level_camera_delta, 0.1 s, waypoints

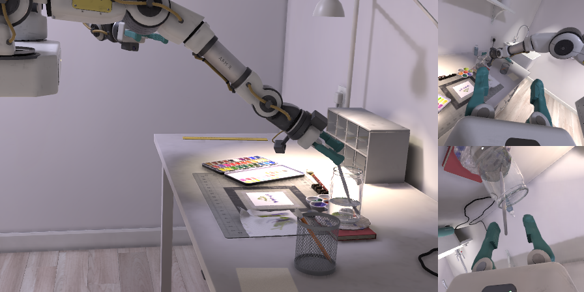R 270 323 1278, 83 55 3, 15 -28 95, 40. L -163 108 1510, 71 7 -70, -70 -9 -71, 72. Camera 505, 1 24 97, 100 -4 0

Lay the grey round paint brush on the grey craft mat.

R462476498501501501500 L499500500500500500500
